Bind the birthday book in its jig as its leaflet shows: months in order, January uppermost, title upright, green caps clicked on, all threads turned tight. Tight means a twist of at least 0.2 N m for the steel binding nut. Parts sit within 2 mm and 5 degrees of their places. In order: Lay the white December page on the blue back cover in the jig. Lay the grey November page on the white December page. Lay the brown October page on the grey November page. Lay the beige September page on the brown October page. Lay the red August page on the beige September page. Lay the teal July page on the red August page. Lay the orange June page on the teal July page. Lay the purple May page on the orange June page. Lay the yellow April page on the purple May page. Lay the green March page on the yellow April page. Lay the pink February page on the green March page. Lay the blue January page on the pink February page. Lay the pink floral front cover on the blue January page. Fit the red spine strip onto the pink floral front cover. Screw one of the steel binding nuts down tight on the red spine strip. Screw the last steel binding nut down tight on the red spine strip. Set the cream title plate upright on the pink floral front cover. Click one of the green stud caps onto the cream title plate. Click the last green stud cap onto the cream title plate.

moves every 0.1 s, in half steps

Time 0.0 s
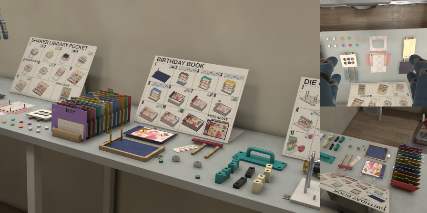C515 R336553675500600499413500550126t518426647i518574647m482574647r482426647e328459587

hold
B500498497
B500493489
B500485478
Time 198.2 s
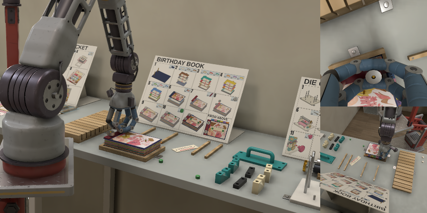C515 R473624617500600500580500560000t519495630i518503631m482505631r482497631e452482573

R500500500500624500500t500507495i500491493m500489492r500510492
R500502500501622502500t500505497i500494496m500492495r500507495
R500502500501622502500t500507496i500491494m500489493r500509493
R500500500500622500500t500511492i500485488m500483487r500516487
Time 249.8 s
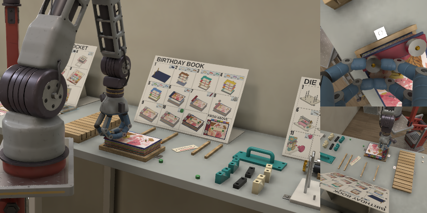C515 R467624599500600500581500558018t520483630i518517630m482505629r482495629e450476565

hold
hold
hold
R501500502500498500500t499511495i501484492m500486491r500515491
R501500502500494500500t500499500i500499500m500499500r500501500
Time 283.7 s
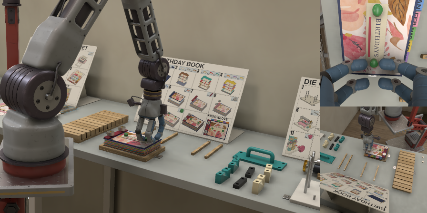C515 R499623593500600500542500591018t519483630i518517631m482515630r482485630e467479559

R495490489
R494498487
R495506489
R498512494
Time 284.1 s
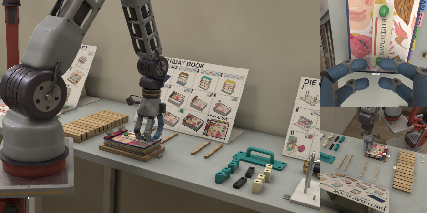C515 R497622591500600500542500591018t519483630i518517631m482516630r482484630e466477557

R499514498
R500514500i500500501
hold
R498510497
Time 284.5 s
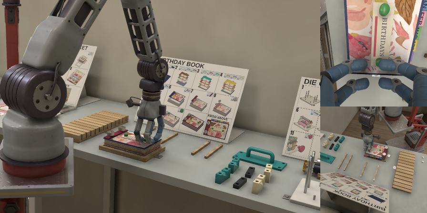C515 R498623591500600501542499591017t519483630i518516628m482516631r482484630e467478558

R498504497i500501504
R498496497
R501490502i500501504
R504492509i500500503
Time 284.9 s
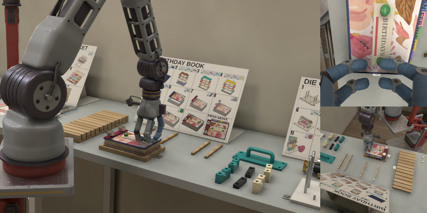C515 R498622591500600500542500591018t519483630i518517631m482516631r482484630e466478557

R507498514i500499500
R507504514
R504510509i500500498
R501516504
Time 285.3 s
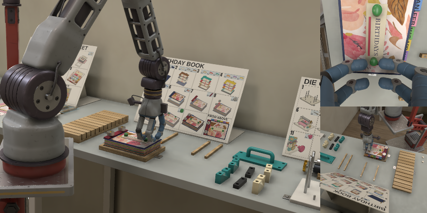C515 R499623593500600500542500591017t519483630i518516631m482516631r482484630e467479559

R501514502i500500499
R500508500
hold
hold
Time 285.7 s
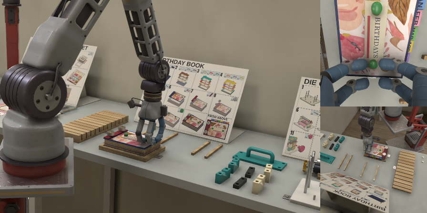C515 R499625593500600500542500591017t519483630i518516631m482516631r482484630e468480560

hold
Rt500504500i500496500m500497500r500503500
Rt500505500i500495500m500495500r500504500
Rt500505500i500495500r500504500
Rt500499500i500499500m500495500r500504500
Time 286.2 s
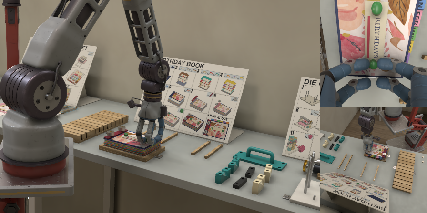C515 R499625593500600500542500591011t519487631i518513631m482512631r482487630e468480560

Rm500495500r500504501
Ri500500499m500495500r500504500
Rm500495500r500505500
Rm500496500r500505500
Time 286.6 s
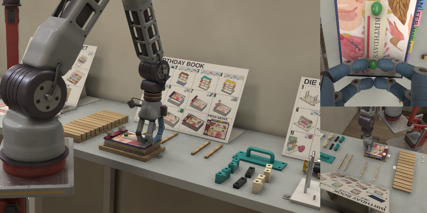C515 R499625593500600500542500591013t519485630i518514631m482506631r482492631e468480560

Rt500502499i500498499m500499499r500501499
hold
R500498500i500497499m500499498r500501498
R500496500t500502500r500501499
R500494500
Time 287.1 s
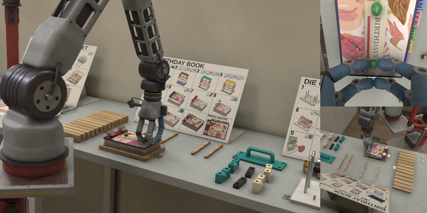C515 R499624593500600500542500591011t519486630i518513631m482506630r482492630e468480560

R500492500i500497499
R500490500
R500488500
R500488500m500498500r500502500
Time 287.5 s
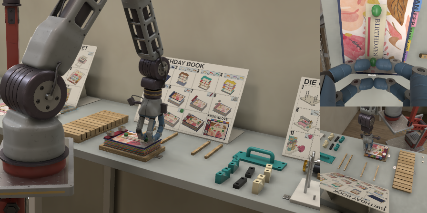C515 R499622593500600500542500591007t519488630i518511630m482506630r482492630e466479559

hold
Rt500501500i500499500
Rt500503501i500498501m500498500r500503500
Rt500505501i500496501
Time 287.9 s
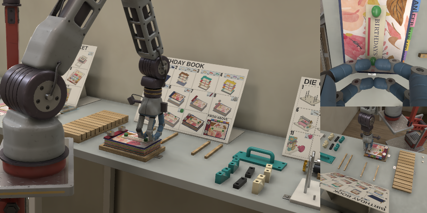C515 R499622593500600500542500591004t519490631i518510630m482506631r482493631e466478558

R501482494t500498501i500504501m500507500r500494500
R501452487t500493500i500508500m500511499r500490499
R504424473t500488499i500512499m500513499r500487499
R507414457t500488501i500512500m500513500r500487500
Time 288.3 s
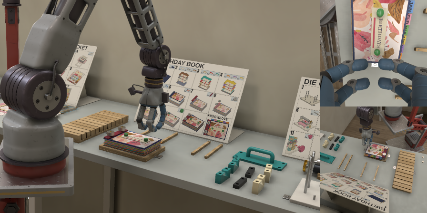C515 R499610589500600500542500591019t519482631i518517630m482517630r482483630e461473552

R507410439t500488501i500512500m500512500r500487500
R508408430t500489501i500512500m500512500r500488500
R507426442t500490501i500511501m500511501r500489501
R504464471t500494500
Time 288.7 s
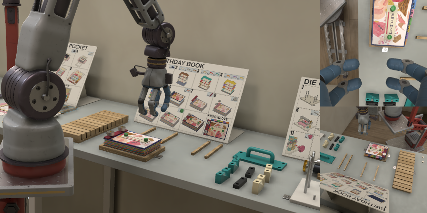C515 R501594577500600501542499591046t519469632i518531631m482530631r482469631e450464535

hold
hold
hold
R500500500
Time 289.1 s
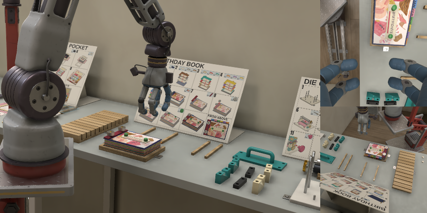C515 R501594577500600500542500591050t519467632i518533632m482533632r482467632e450464534

hold
hold
hold
hold
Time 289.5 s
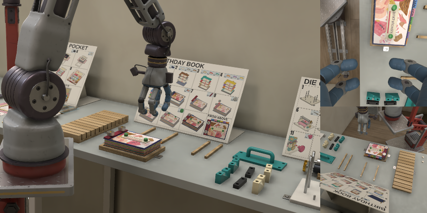C515 R501594577500600500542500591050t519467632i518533632m482533632r482467632e450464534

hold
hold
hold
hold
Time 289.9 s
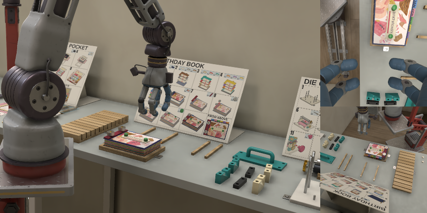C515 R501594577500600500542500591050t519467632i518533632m482533632r482467632e450464534

done
